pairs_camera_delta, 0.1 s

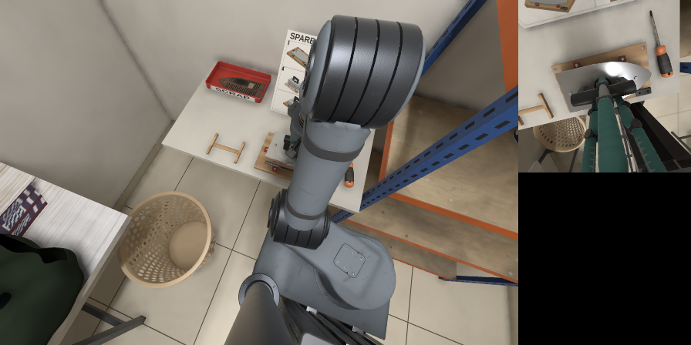R 145 -89 724, 8 22 97, 98 -17 -4, 39. Base. Camera 759, 0 -40 -92

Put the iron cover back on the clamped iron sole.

position x=+0 y=+2 z=+3 rotation rx=+0.1 ry=+0.0 rz=+0.0 grip=-11 | base forward=+0 left=+0 turn_left=+0.0
